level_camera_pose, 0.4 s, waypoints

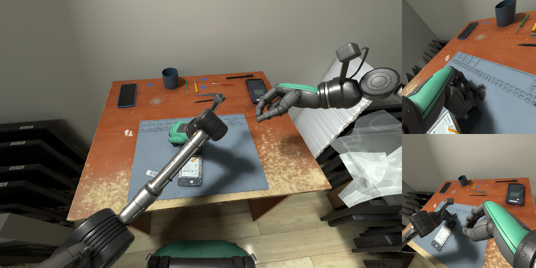R 154 322 307, -73 63 -27, -21 17 96, 0, tips 15 35 125, 21 46 119, 5 48 120, -9 33 67, -19 34 62. L -51 492 345, 7 98 16, 91 0 -41, 0, tips 18 -36 106, 19 -54 107, 6 -43 68, -10 -41 61, -22 -40 55. Base. Head 0 44. Camera 1258, 0 80 60, 100 0 0
R538581327427563473479517596000t500500500i500500500m500500500r500500500l500500500 L487623336507598516591500459000t500500500i500500500m500500500r500500500l500500500 B500500500 E500500

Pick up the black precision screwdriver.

Rt500501500i500498500r500500499l501500501 L487619336507598516591500459000t500498499i500501499l501501501
